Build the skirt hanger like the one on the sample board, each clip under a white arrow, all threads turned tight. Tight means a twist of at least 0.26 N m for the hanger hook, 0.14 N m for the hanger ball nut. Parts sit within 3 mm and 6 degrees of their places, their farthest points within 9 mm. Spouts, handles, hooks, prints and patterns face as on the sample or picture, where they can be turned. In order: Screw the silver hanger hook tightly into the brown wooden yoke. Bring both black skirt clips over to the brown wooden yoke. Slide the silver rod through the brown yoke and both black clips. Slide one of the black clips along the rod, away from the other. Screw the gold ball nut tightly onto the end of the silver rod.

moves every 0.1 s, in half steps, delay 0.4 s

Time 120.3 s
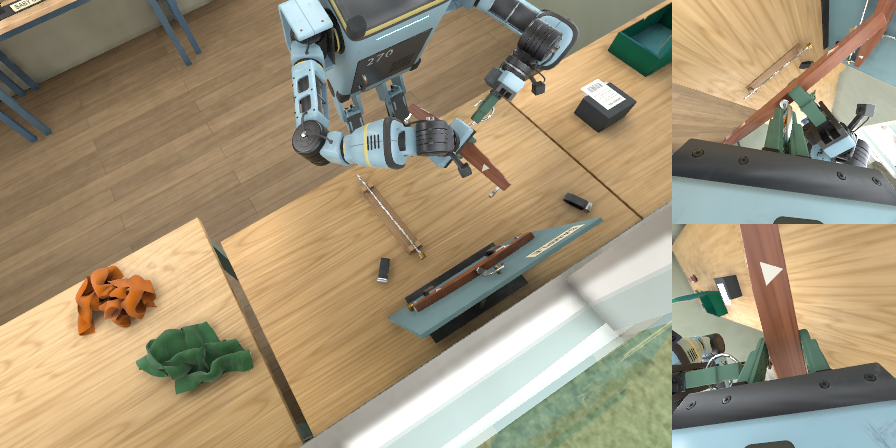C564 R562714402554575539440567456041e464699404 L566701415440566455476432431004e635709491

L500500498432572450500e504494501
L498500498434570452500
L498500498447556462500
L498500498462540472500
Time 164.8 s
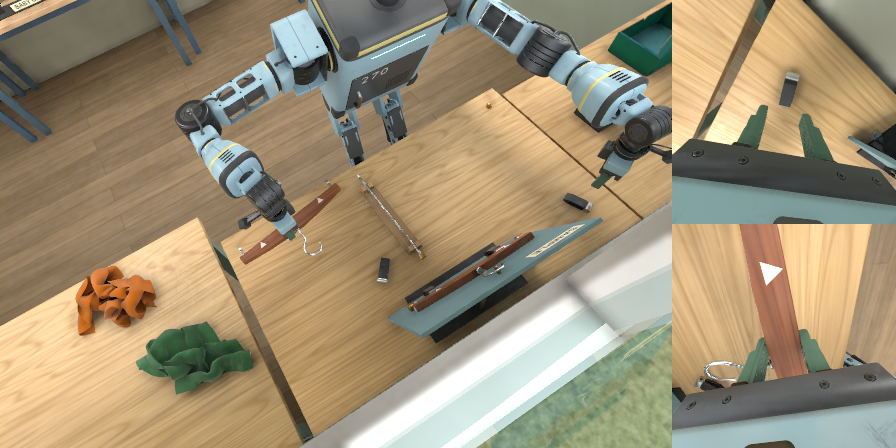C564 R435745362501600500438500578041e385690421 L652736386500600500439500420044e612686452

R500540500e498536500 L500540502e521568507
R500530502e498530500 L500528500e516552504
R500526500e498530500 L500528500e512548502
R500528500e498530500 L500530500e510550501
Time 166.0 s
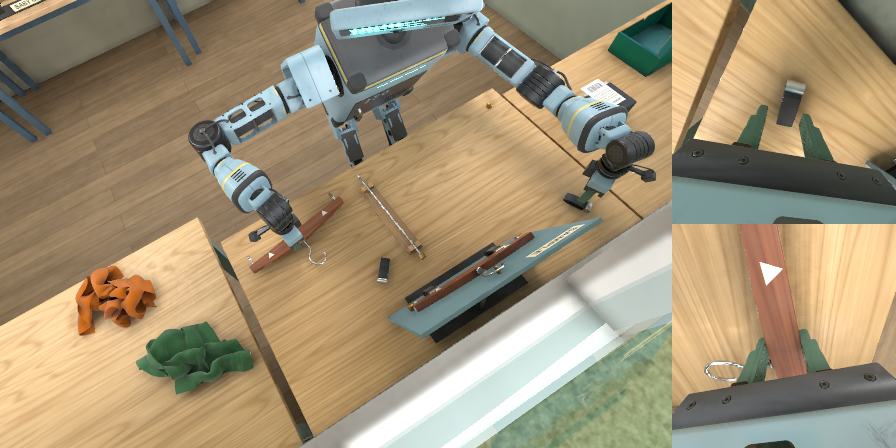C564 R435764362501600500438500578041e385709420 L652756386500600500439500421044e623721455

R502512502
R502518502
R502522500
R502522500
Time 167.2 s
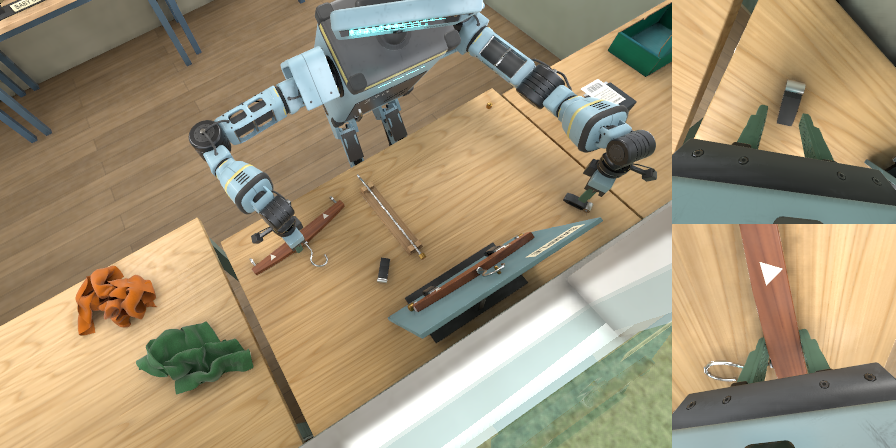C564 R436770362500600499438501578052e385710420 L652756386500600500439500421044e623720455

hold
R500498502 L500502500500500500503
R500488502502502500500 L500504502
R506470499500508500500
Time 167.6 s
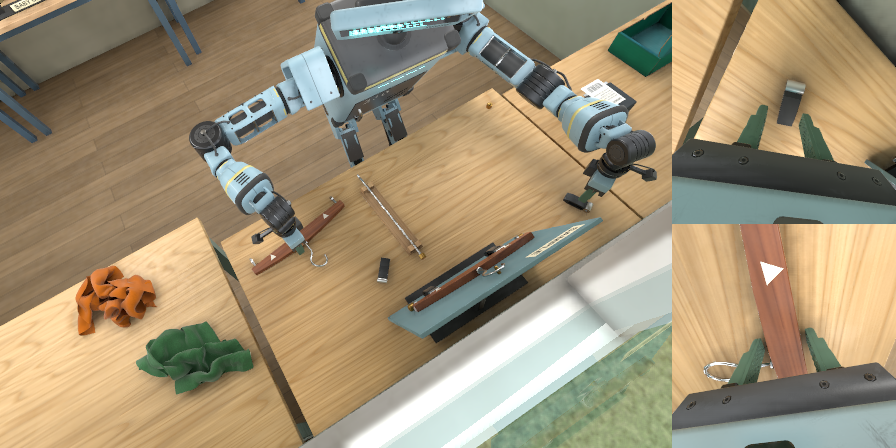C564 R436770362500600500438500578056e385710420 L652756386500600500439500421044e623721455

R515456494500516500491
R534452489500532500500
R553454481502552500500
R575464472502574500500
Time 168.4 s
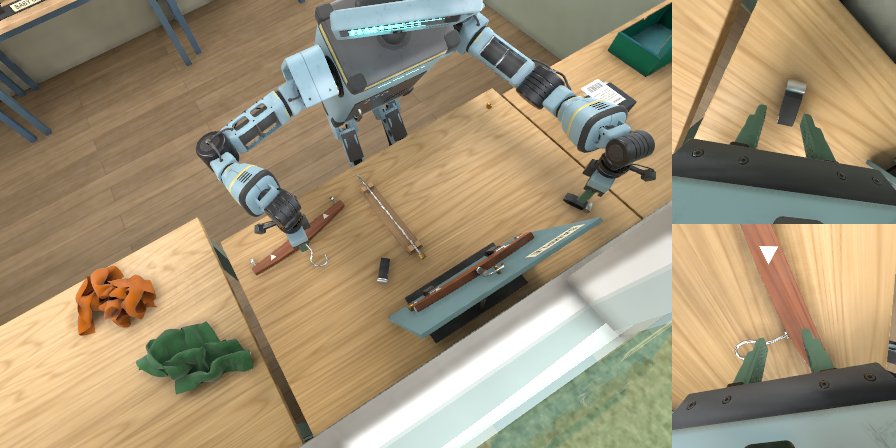C564 R447758359501600501472499596047e392719411 L652757386500600500439500421047e623721456

R598496466500598500500e572480446
R596502467498598500500e576486452
R596506467498600502500e579488457
R596508467500600500500
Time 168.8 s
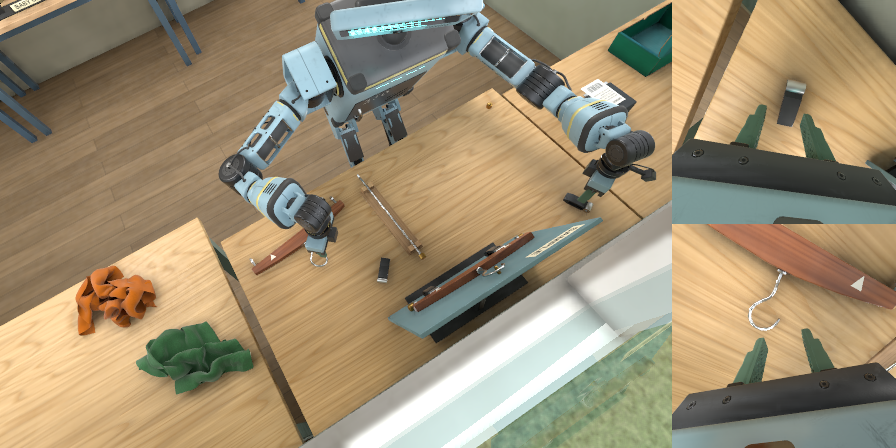C564 R467755352500600501542499591047e409722396 L652757386500600500439500421047e623721456

R596508467500596500500e588496466
R587508470498586500500e581490473
R572506474498574502500e569490482
R551504483498554500500
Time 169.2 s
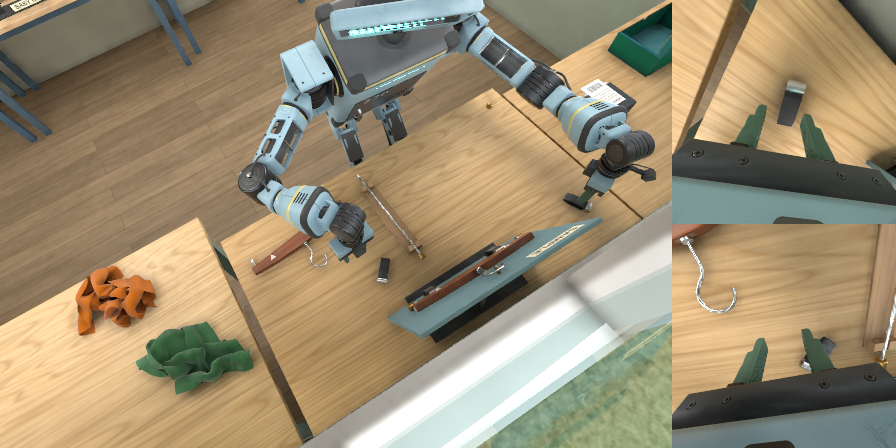C564 R488755345500600501592499540047e427719386 L652757386500600500439500421047e623721456

R532502488498534500500
R515500494500516500500
R504500499500506500500
hold
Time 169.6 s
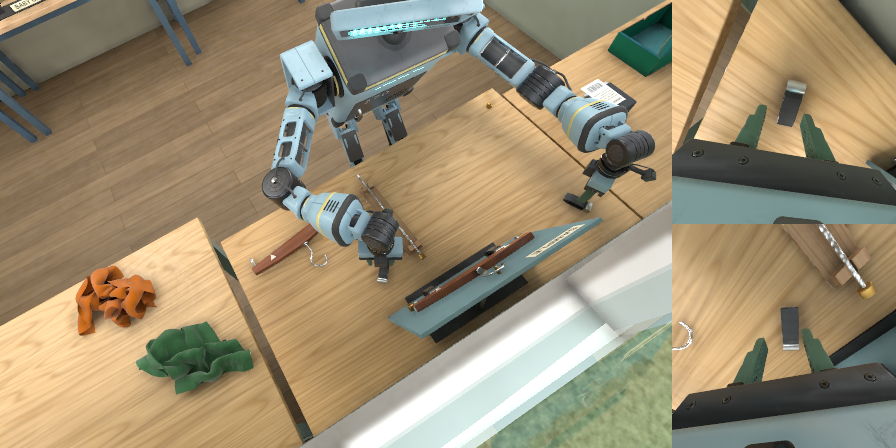C564 R504757339500600501599500487047e442718382 L652757386500600500439500421047e623721456

hold
R498508502500500500494 L496506497500500500494
R496516501 L494516497
R492530501 L493528495
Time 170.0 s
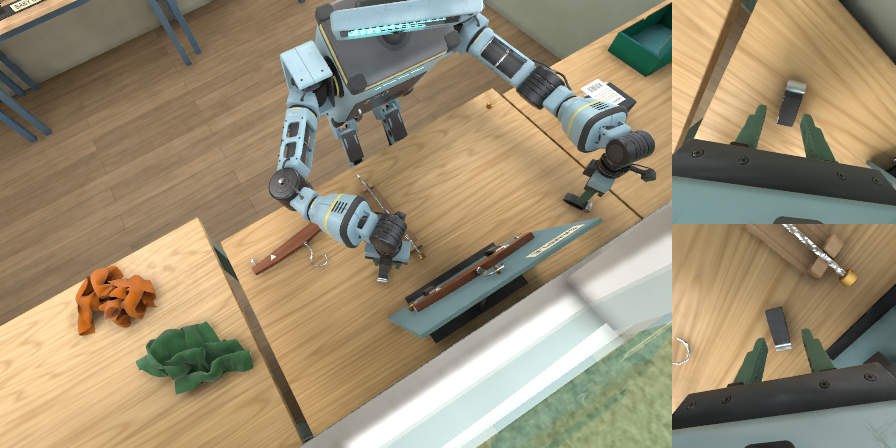C564 R506757338500600500598500479047e444718381 L652757386500600500439500421047e623721456

R492540501 L491536495500502500500
R492546501 L490540497
R494542499 L494538497
R496532499 L498528498
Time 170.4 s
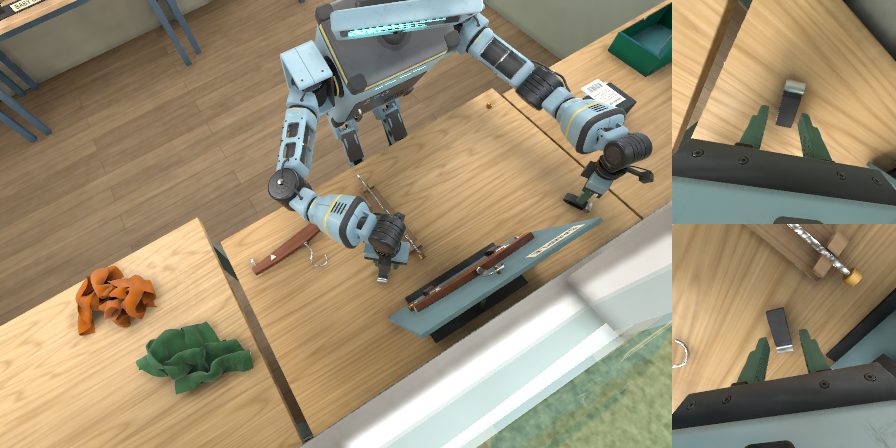C564 R505760339500600500598500479041e443719382 L651760386500600500439500420041e622723456

R498520500 L500518500
R500510502
L500502500
R500500500
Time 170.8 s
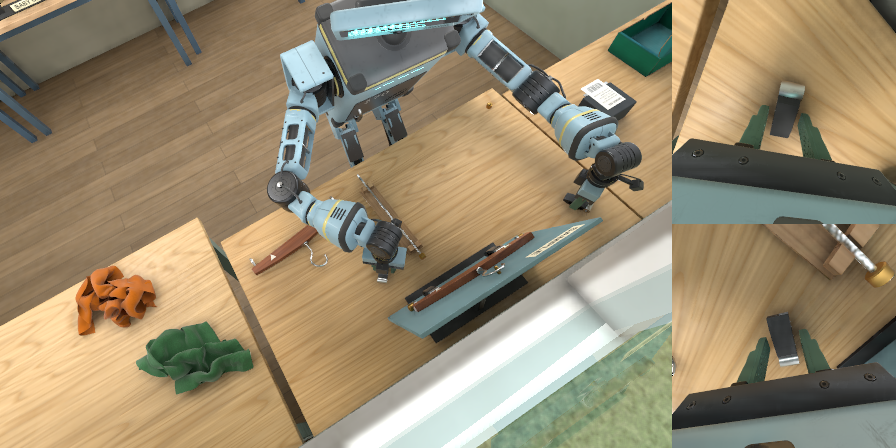C564 R504769339500600500598500479041e441723383 L650767385500600500439500421041e622727456

R500500498500500498460 L500500500500500500460
L500500500
R500500500500500500500
hold
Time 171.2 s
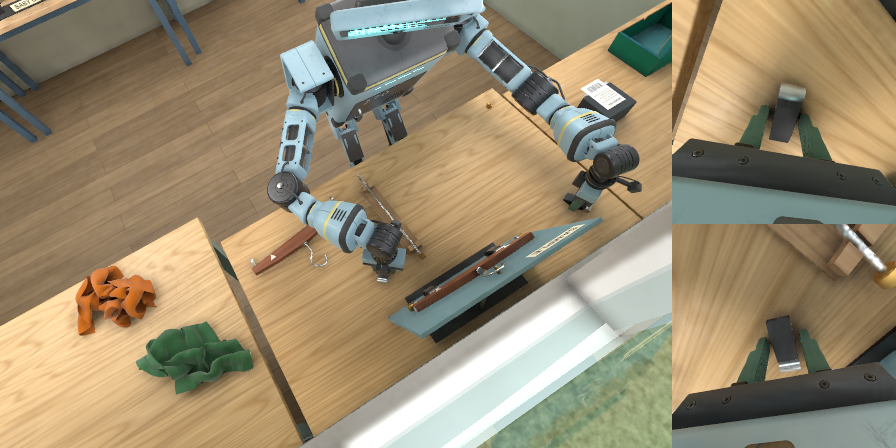C564 R503770339500600500598500479041e441724383 L650768385500600500439500421041e621727456

hold
hold
R500492500 L500492500
R502482502 L498482502
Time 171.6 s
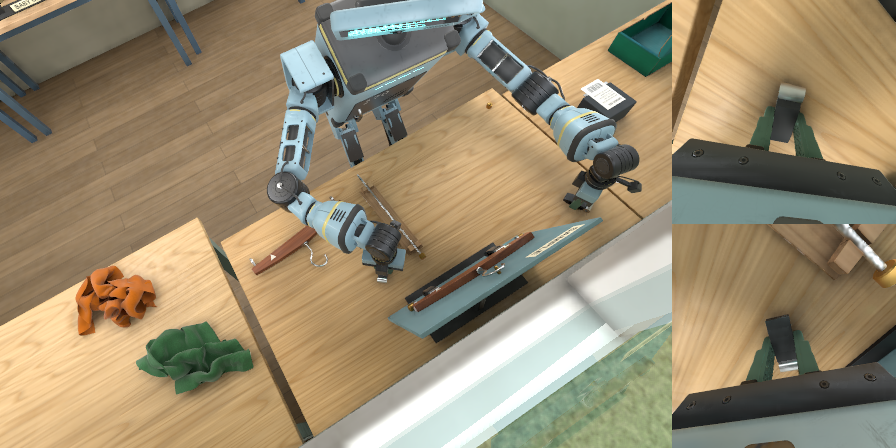C564 R503770339500600500598500479026e441724383 L650768385500600500439500421026e622727456

R505466507 L497466508
R510458518 L493458517
R521456537 L485456536
R530462557 L474460557e547528555
R540472572 L465468574e567514580
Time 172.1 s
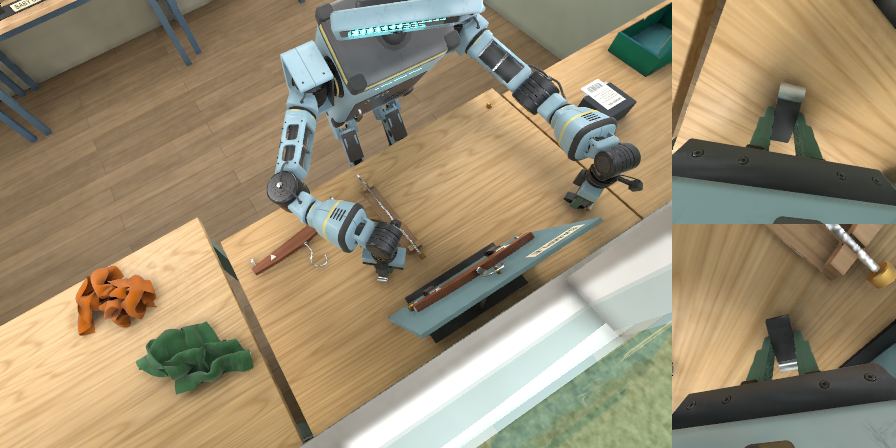C564 R504766339500600500598500479026e441722382 L649765385500600500439500421026e622727456

R547478583e511484495 L459478585e572500591
R552482590e517478494 L454486594e567496597
R553482593e521470493 L452486598e559486597
R550486588e527476494 L454484596e551474592
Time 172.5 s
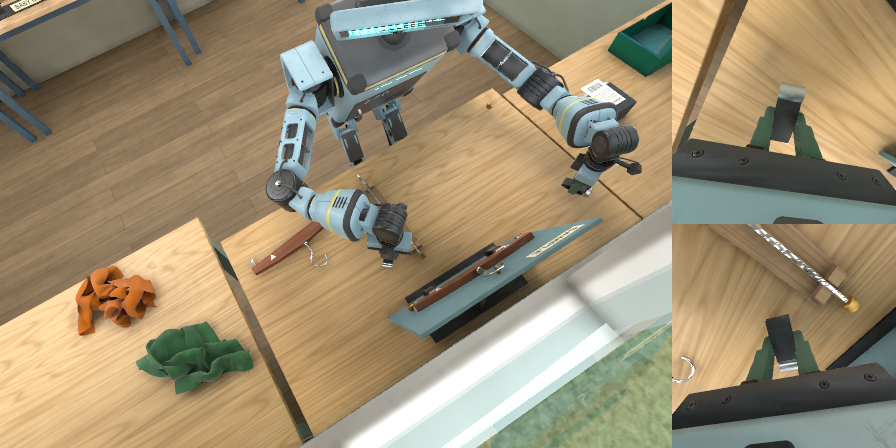C564 R510758350500600500598500479026e442720382 L644756396501600499439500421026e632731468

R541486579e531486496 L457484589e543464583
R532492559e527496498 L464488570e531464565
R521492537 L475490549e521472550
R512496518 L486494526e510482526
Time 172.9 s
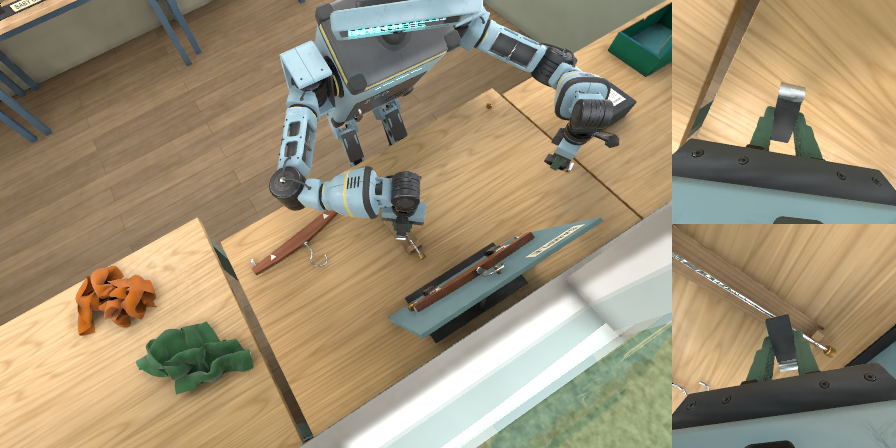C564 R521755369500600500598500479026e446715381 L634753417501600500438500421026e645728488

L495498509
R500500500
hold
hold
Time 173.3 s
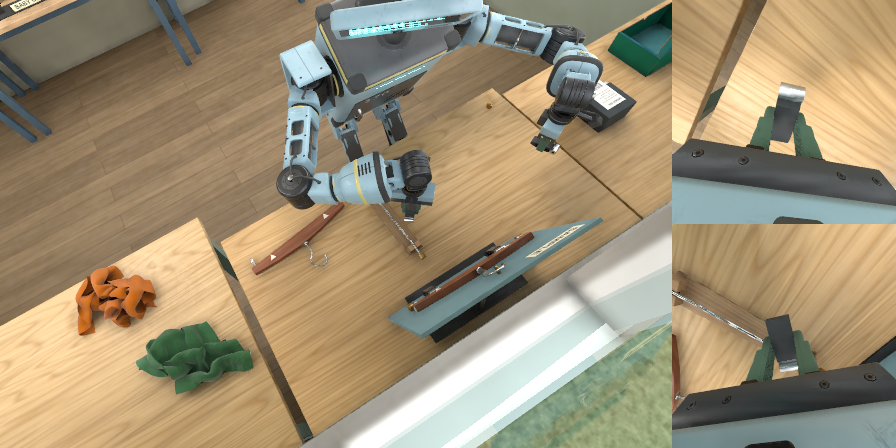C564 R526753379500600500598500479026e451714380 L629751428500600500439500421026e649722498

R500500500 B500499500
L500500500 B499497500
B498494500
B498491500
B498488500
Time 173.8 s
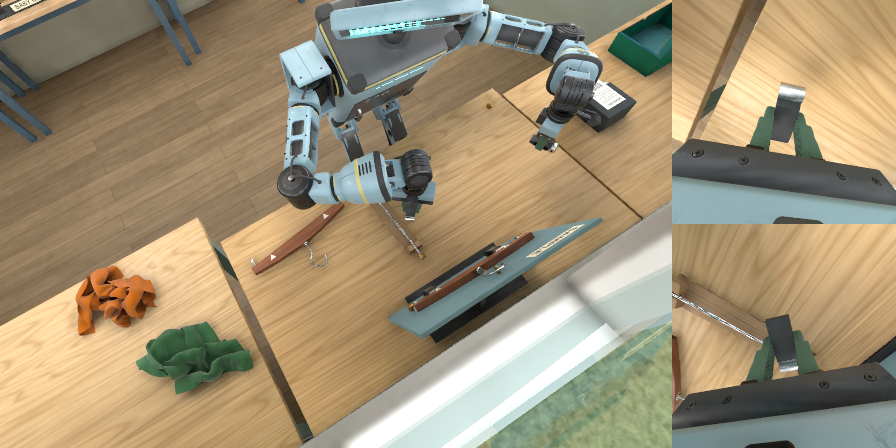C564 R526753379500600500598500479026e451714380 L629751428500600501439500421026e649722498

B497485500
B496482500
B496480500
B495478500
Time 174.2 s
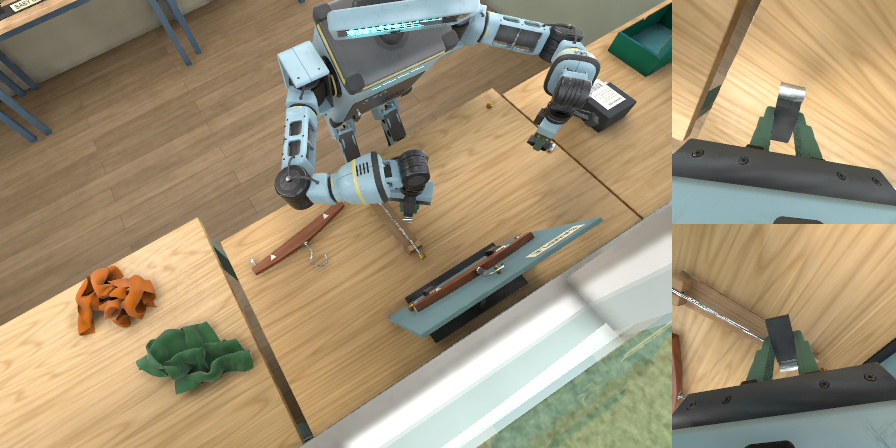C564 R523753378500600500598500479026e447714380 L626751428500600501439500421026e646722497

B495475500
B494473500
B494471500
B493469500
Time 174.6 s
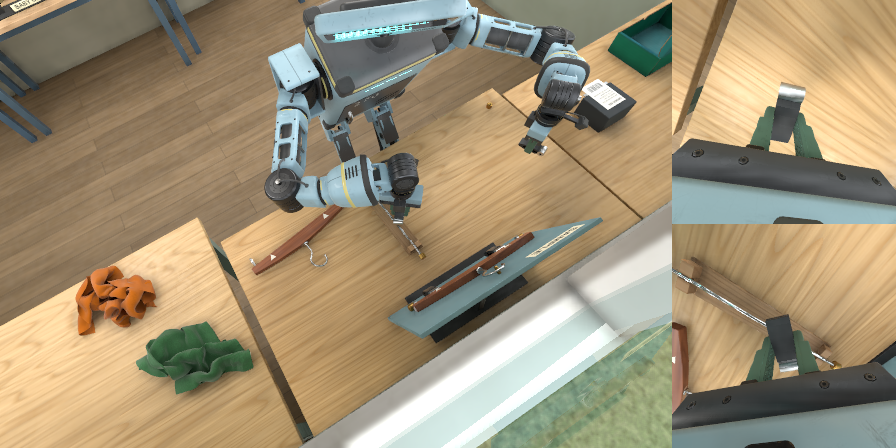C564 R515753376500600500598500479026e439714377 L618751426500600501439500421026e637722495

B493467500
B493466500
B492464500
B492463500
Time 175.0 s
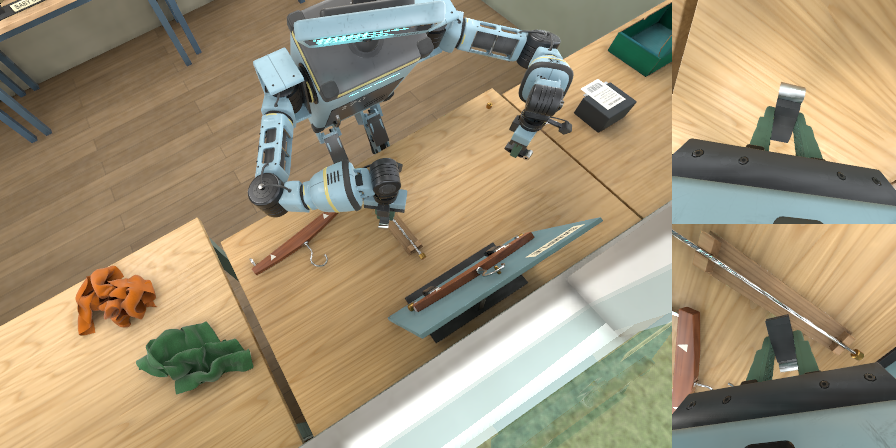C564 R504753373500600500598500479026e427714374 L606751423500600501439500421026e625722492

B492462500
B492461500
B491460500
B491460500
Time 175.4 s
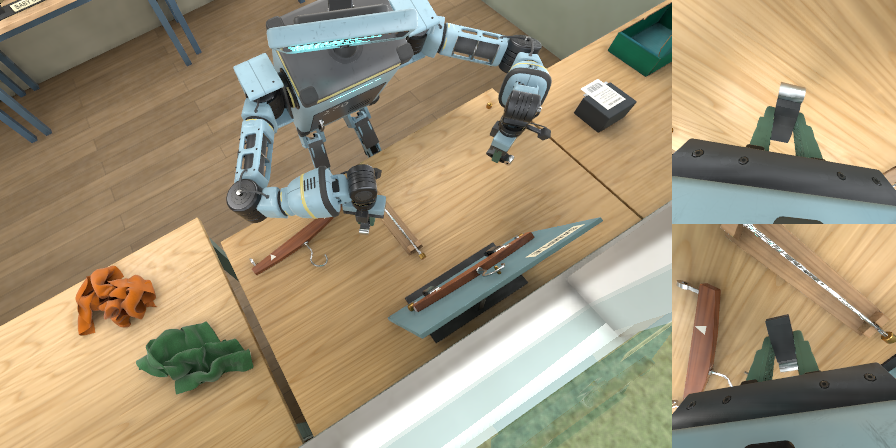C564 R489753369500600500598500479026e411714371 L591752419500600501439500421026e610722489

B491460500
B492459500
B492459500
B491460500
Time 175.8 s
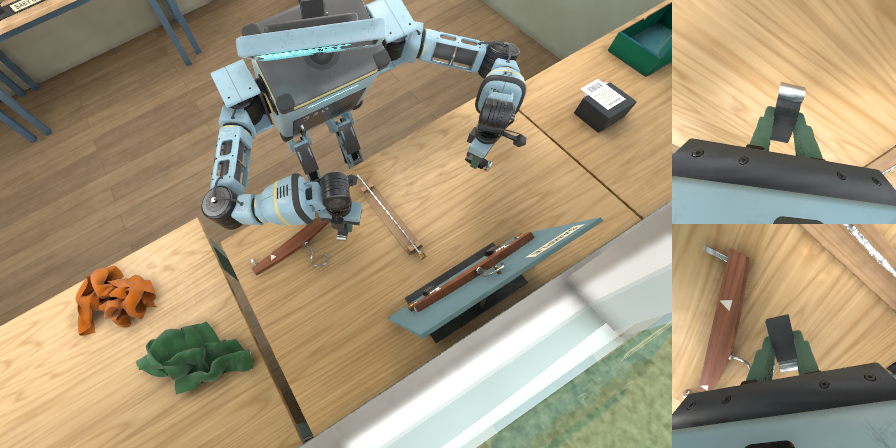C564 R472753365500600500598500479026e395714367 L574752415500600501439500421026e593722484

B491461500
B492461500
B492462500
B492463500
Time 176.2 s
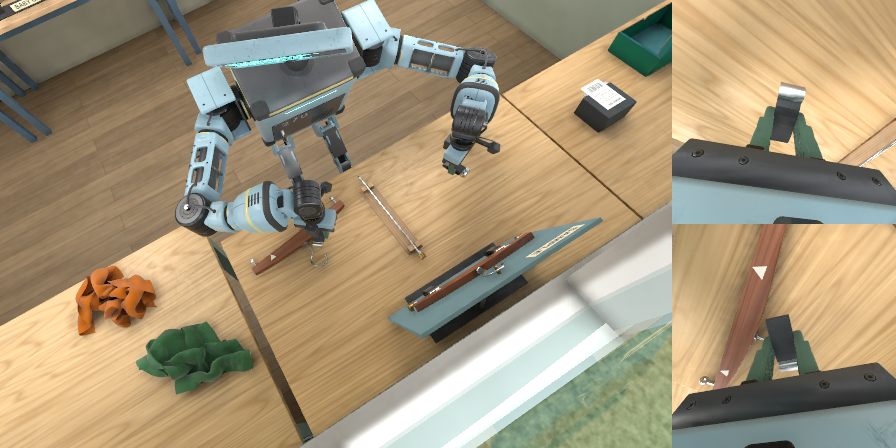C564 R455753361500600500598500479026e377714362 L557752410500600501439500421026e576722480

B492465500
B493467500
B493468500
B494470500
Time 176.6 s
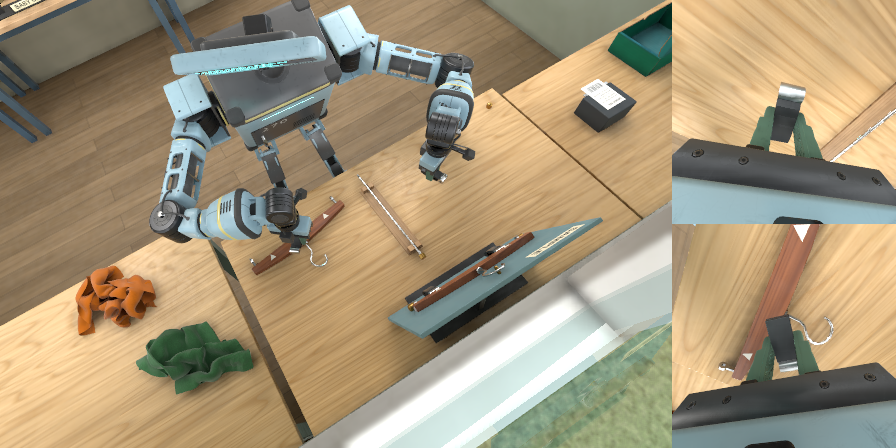C564 R438753357500600500598500479026e361714358 L541752406500600501439500421026e560722476

B494472500
B494474500
B495476500
B496479500
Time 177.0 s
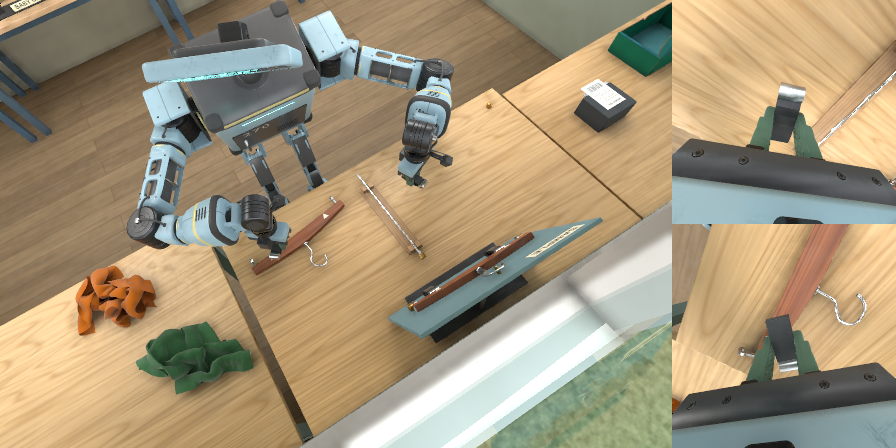C564 R424753353500600500598500479026e347714355 L527752403500600501439500421026e546722473

B496482500
B496484500
B497486500
B498489500
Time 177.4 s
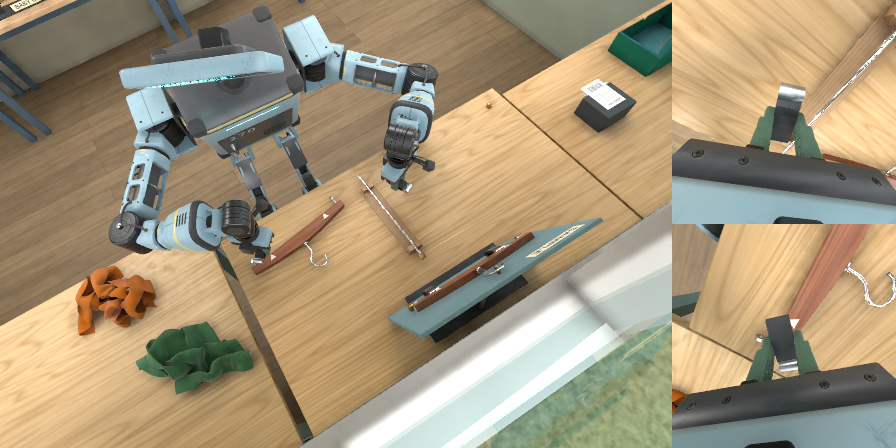C564 R413753351500600500598500479026e337714352 L516751400500600501439500421026e536722470

B499492500
B499495500
hold
hold
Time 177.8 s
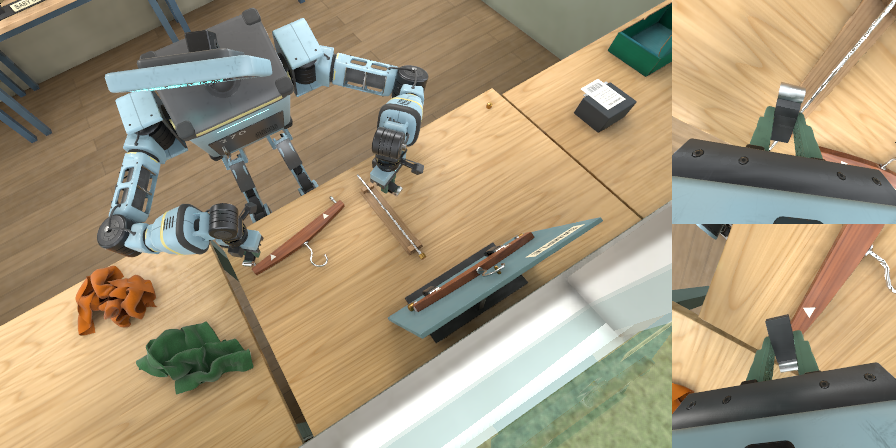C564 R407753349500600500598500479026e331714351 L509751399500600501439500421026e530722469

hold
hold
hold
hold
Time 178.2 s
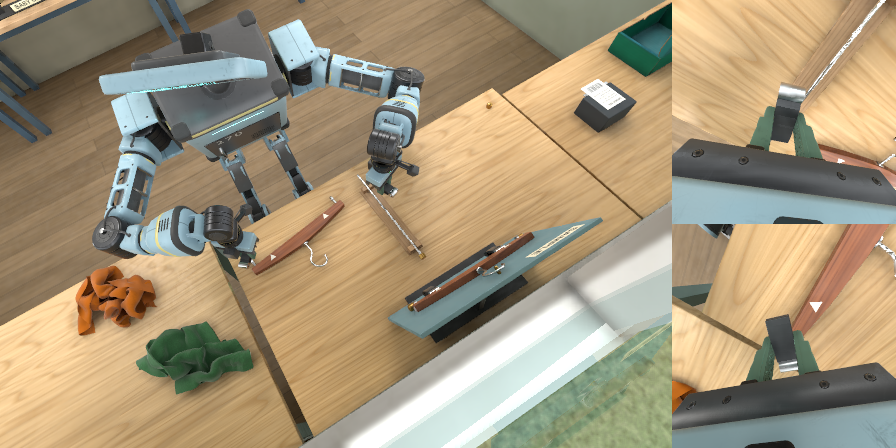C564 R405753349500600500598500479026e330714351 L507751398500600501439500421026e528722468

R488498502 L488500496
R473496504 L475502492500502500500e498492488
R449492505 L452504485500504500500e495480475
R426488506 L430504478500506500500e493472465
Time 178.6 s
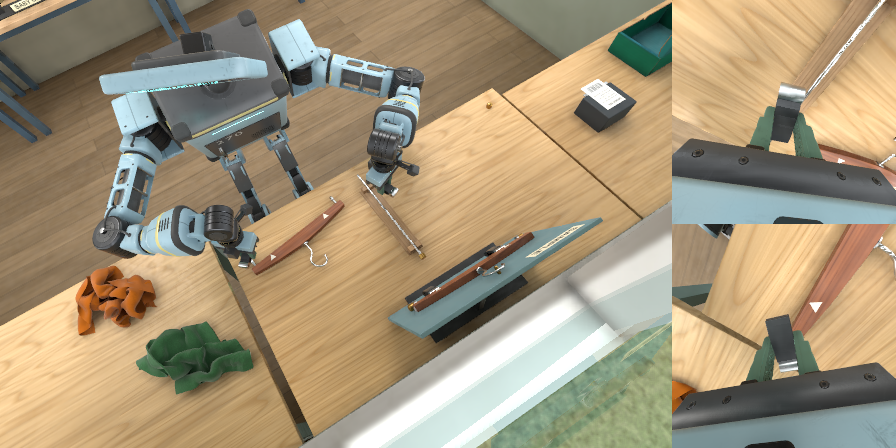C564 R405753349500600500598500479026e330714351 L507751398500600501439500421026e528722468

R407486501 L409504471500506500500e487470450
R398484493 L400504467500506502500e479480438
R396482479 L396502465500506502500e471484431
R400480463 L394498465500508502500e464478424
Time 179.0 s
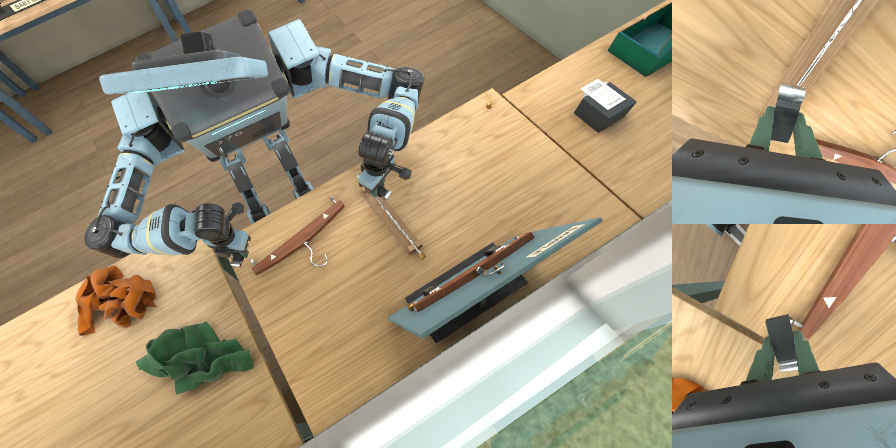C564 R395752350501600500598499479026e320714352 L498752395500600501437501423026e527719463

R411480447 L394496465498508500500e458480423
R421480434 L396494467498506500500
R436482428 L396494467500506502500
R448486428 L396500467500506502500
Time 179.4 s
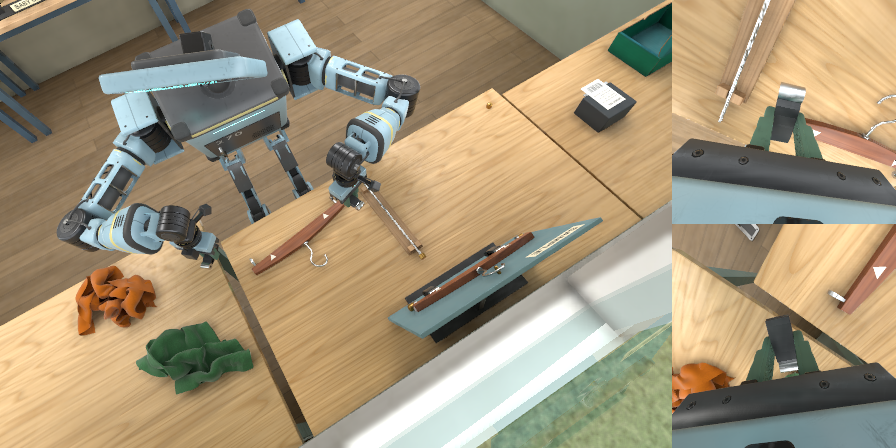C564 R373748346501600500598499479026e300712358 L476753388500600501433500426026e521714449

R464488442 L396504465500508500500
R477492460 L396508465500508500500
R489496480 L398510467500506500500e424498439
L397516469498506502500e423502446
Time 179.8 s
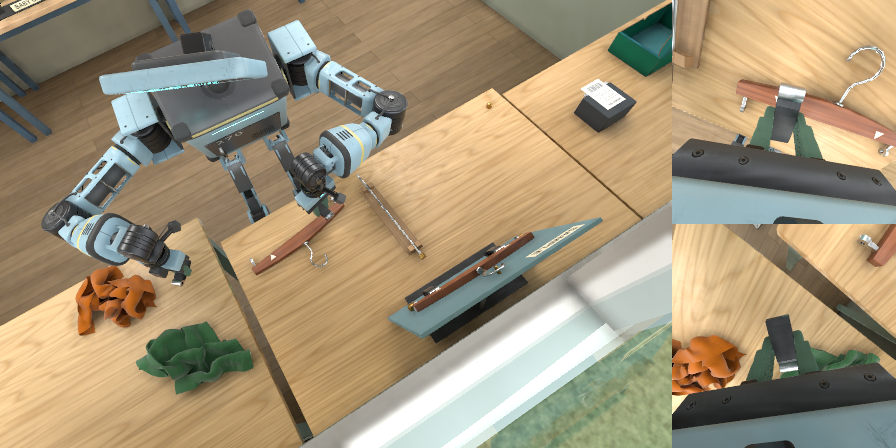C564 R359744331501600501598500479026e292711362 L454752381500600500430500429026e510713432

L398520467498508502500e416506450
R502502500 L402526468500508500500e415508456
L411526471500506500500e422508465
L424522477498504502500e435506474
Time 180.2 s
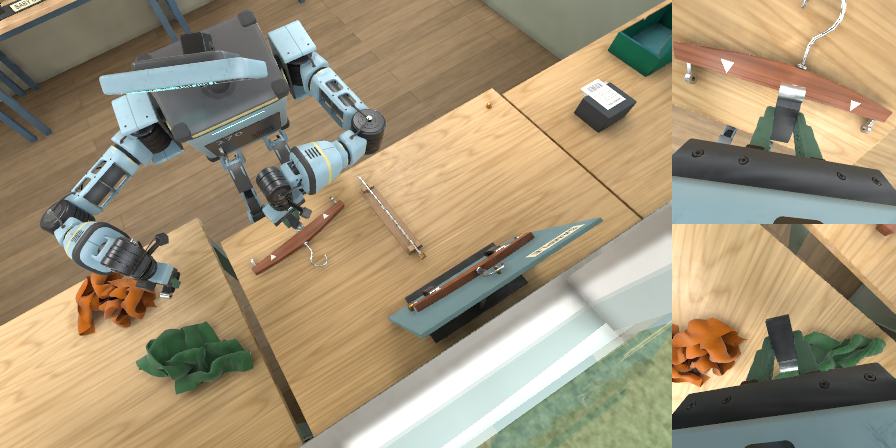C564 R355743326500600500598500479026e292710362 L432754374500600501426501433026e493713418

L446516484498504502500
L467510489
L486506496
L496502499
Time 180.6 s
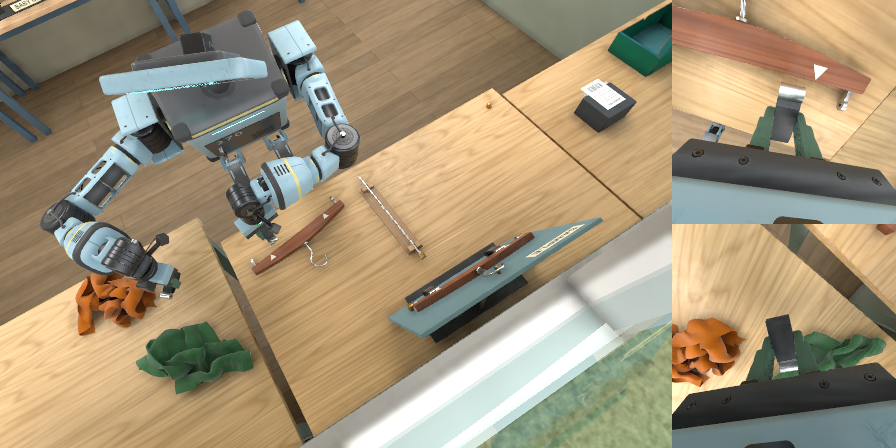C564 R355743326500600500598500479026e292710362 L413760367500600500423500436026e476715410

hold
hold
L500504500
L502512500
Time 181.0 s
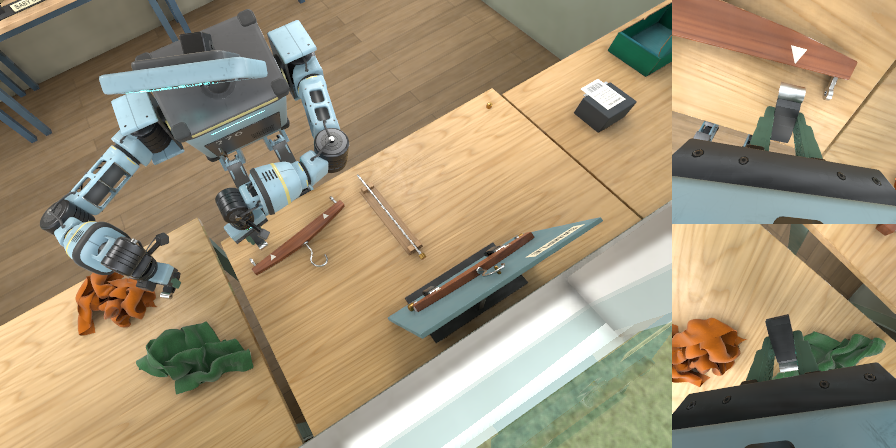C564 R356743326500600500598500479026e292710362 L408761366500600500422500437026e472715409

L502522500
L502526500
L502528500
L500526500
L500518500
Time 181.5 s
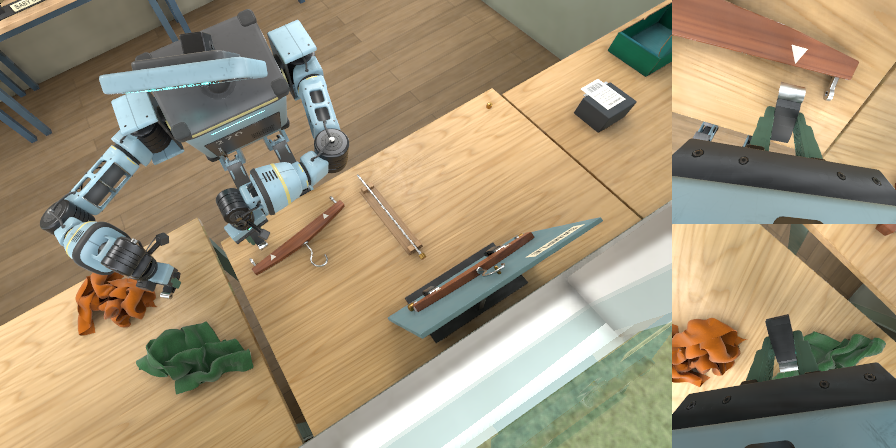C564 R356743326500600500598500479026e292710362 L408763366500600500422500437026e472717409

L500508500500500500515
hold
hold
L500500500
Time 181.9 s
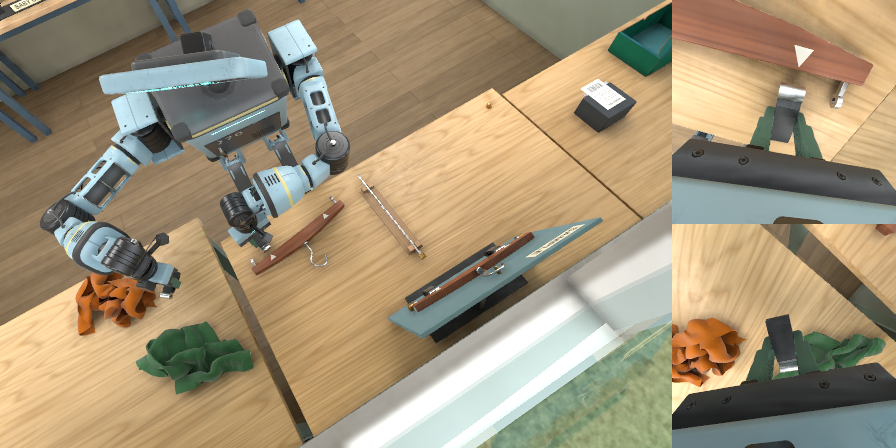C564 R356743326500600500598500479026e292710362 L409769366500600500422500437026e472720410

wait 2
L500492500
L502482500
L508466503502494500500
L517458507504484501484
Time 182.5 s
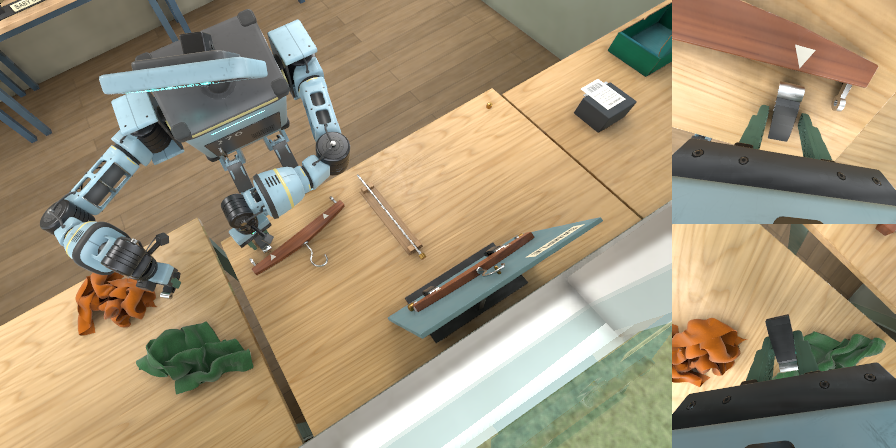C564 R356743326500600500598500479026e292710362 L409769366500600500422500437041e472720410

L534454513508468501500
L553458522512450502500
L575466529518430503500e565490526
L588476535522416501500e580480536
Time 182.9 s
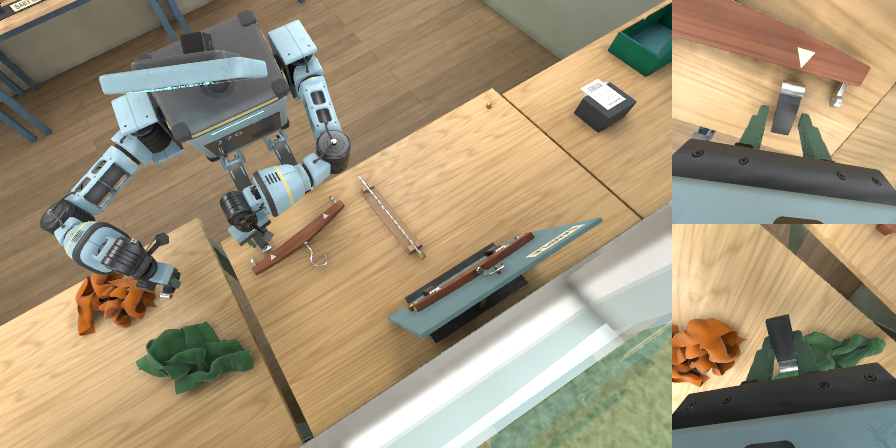C564 R356743326500600500598500479026e292710362 L410763367499600501426500433040e474717410

L596482538525410497500e583474542
L595486540525410495500e578484546
L595488540527412494500e572496549
L595490540529412492500e567498552
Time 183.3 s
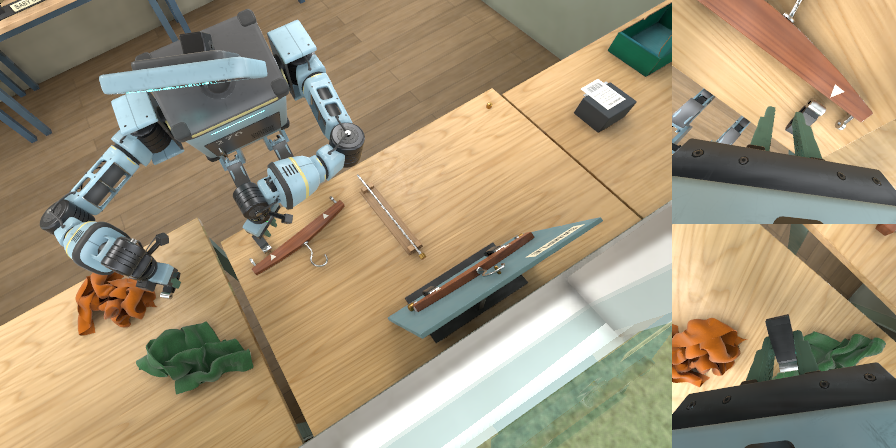C564 R356743326501600500598500479026e292710362 L425755373495599511465509407025e487714415

L596492538532412488500e561488553
L596496538535414485500e557472555
L596500538535416481500e549474552
L593502540535416479500e544486549
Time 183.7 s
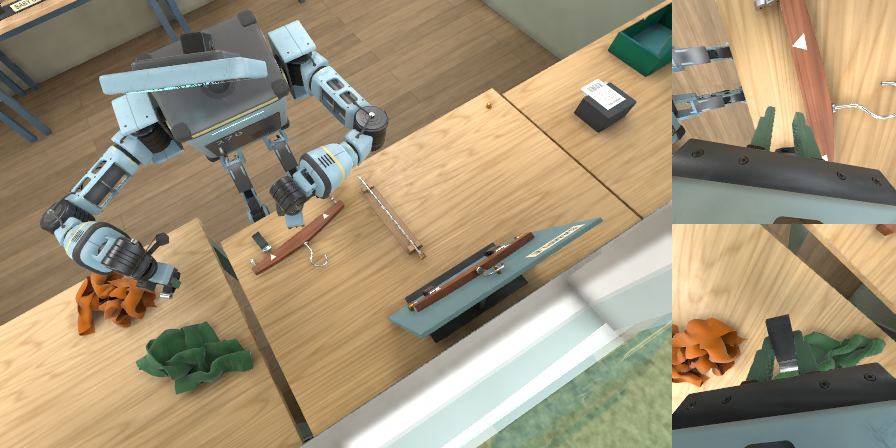C564 R356743326501600500598499479026e292710362 L445752381486596524530527408025e503712426

L595502540538418475500e538492548
L596500538540420473500e530480543
L596496538540422471500e526468542
L594496538543424468500e519464535
